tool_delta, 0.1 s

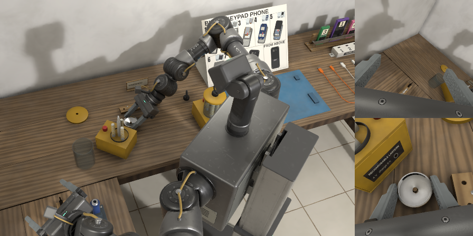R -100 1379 1116, -65 68 -34, -47 0 88, 57. L -261 992 528, -67 40 63, 60 -21 77, 110. Base. Camera 1405, 5 77 64, 100 -7 0

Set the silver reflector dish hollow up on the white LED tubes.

R518500484500500500495 L500500500 B500500500
